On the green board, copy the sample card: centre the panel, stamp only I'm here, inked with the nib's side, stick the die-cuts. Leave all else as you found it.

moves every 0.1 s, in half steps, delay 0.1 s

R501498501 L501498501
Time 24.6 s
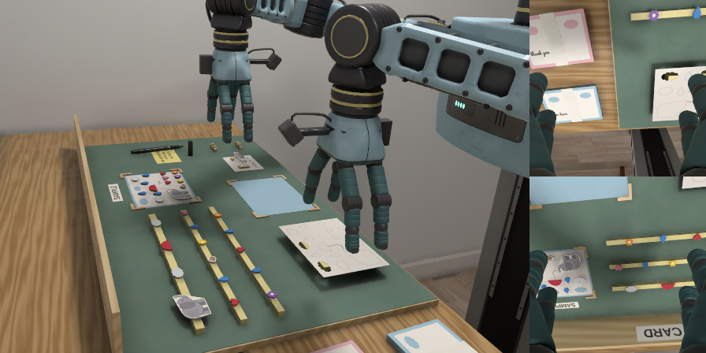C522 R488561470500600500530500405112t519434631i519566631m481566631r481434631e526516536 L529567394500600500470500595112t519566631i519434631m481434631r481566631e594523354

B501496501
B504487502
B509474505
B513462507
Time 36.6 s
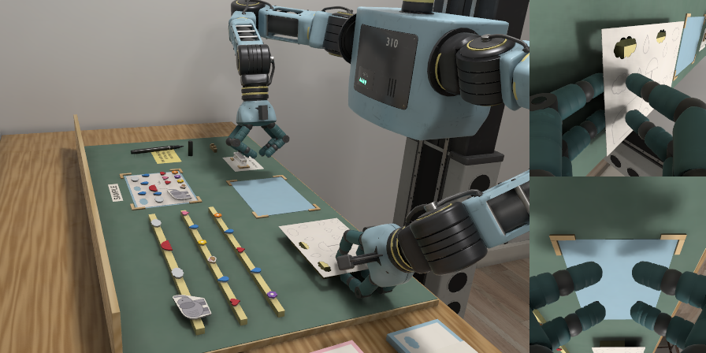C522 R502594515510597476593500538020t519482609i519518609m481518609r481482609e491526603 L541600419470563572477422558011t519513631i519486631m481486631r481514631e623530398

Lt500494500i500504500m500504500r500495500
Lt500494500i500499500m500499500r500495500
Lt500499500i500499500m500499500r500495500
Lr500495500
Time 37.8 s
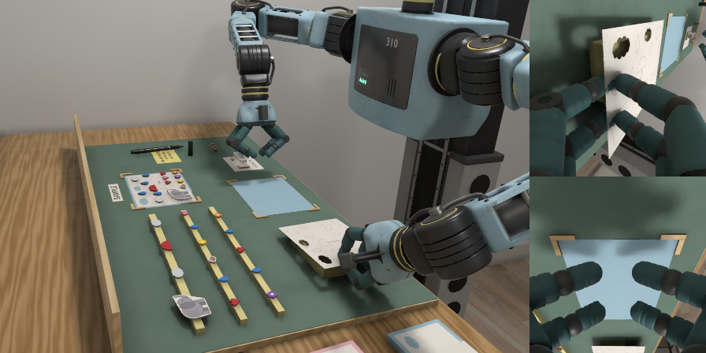C522 R502594515510597476593500538020t519482609i519518609m481518609r481482609e491526603 L541594420467550580481413546000t519504630i519491630m481491630r481505629e623530398

L483450550541500517500
L468466583530500512500
L456480610
L450492629
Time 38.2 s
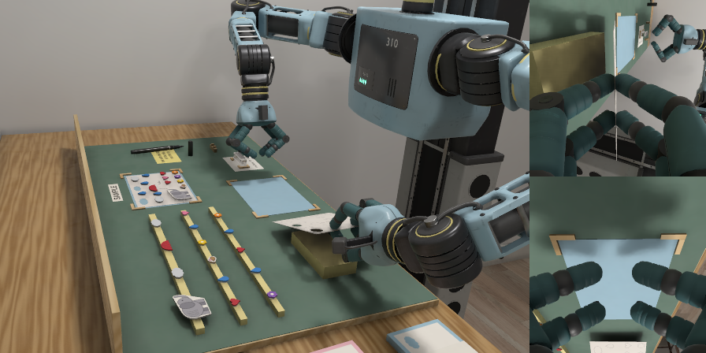C522 R502594515510597476593500538020t519482609i519518609m481518609r481482609e491526603 L536587433464531588488405529000t519504630i519491630m481492630r481505630e620531397

L449498636
L449502636
L449504636
L450504634e426526485
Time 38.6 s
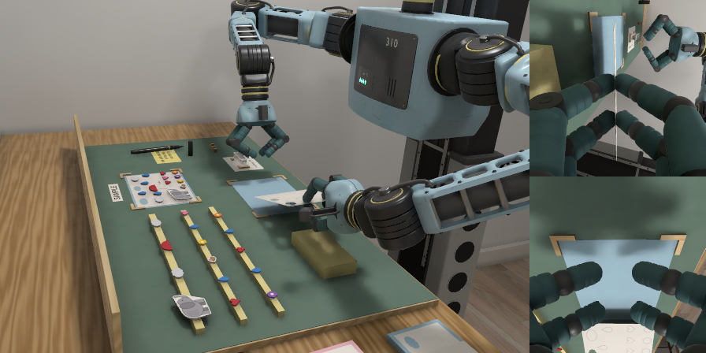C522 R502594515510597476593500538020t519482609i519518609m481518609r481482609e491526603 L528587453464531588488405528000t519504630i519491630m481492630r481505630e615534395

L453504629e415524488
L459508610
L467514587
L476518566
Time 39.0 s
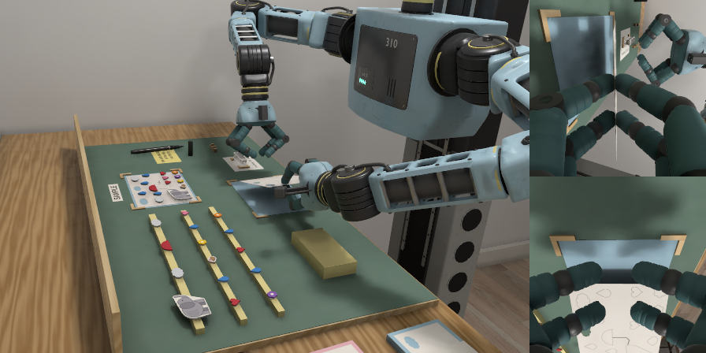C522 R502594515510597476593500538020t519482609i519518609m481518609r481482609e491526603 L519589475464530588488405528000t519504630i519491630m481492630r481505630e599539393

L484520549
L489514529
hold
hold
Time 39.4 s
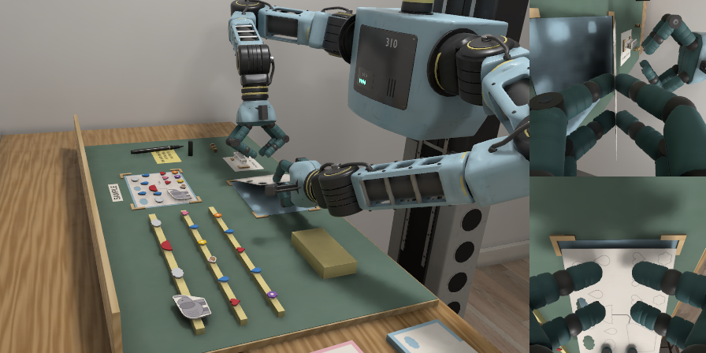C522 R502594515510597476593500538020t519482609i519518609m481518609r481482609e491526603 L516592482464531588488405528000t519504630i519491630m481492630r481505630e593542394

hold
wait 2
L504504498
L506510494
L506510494
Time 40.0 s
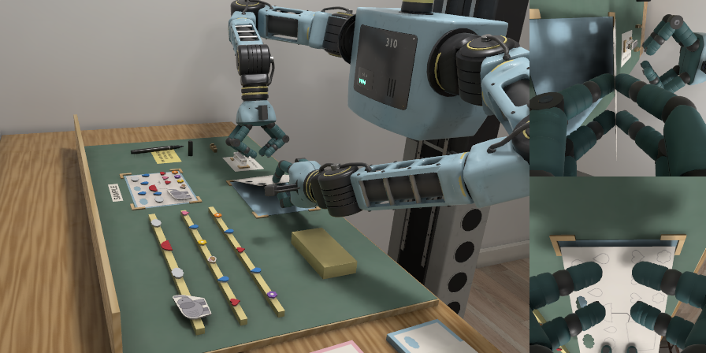C522 R502594515510597476593500538020t519482609i519518609m481518609r481482609e491526603 L516592481464531588488405528000t519504630i519491630m481492630r481505630e593542394

L504508496
L501506499496500499500
L501506499491500497500
L501508499484502493500
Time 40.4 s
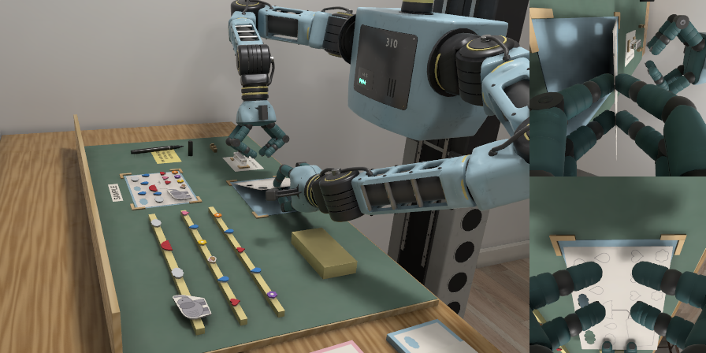C522 R502594515510597476593500538020t519482609i519518609m481518609r481482609e491526603 L517594480464532588488405529000t519504630i519491630m481492630r481505630e593543394

R503502500 L501512499476502491500
R505514491 L501514499470502488500
R511526480 L501516499469500487500
R513538474 L503516497470500488500
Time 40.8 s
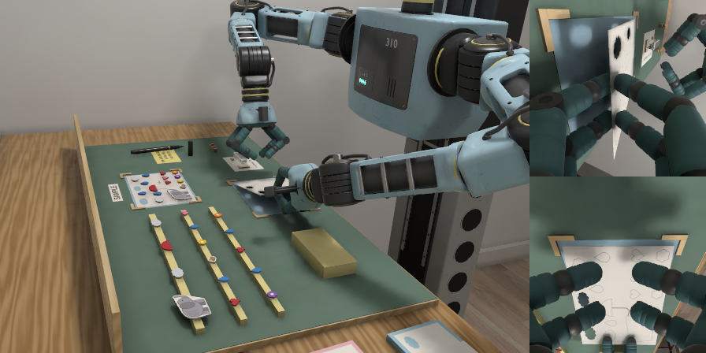C522 R503596514510597476593500538020t519482609i519518609m481518609r481482609e491526603 L517596480467545583483411542000t519504630i519491630m481492630r481505630e590538393

R513542474 L503516497470500488500
R509540484 L503514497476500491500
R504534493 L503510500481500493500t500495497r500495498
R503522500
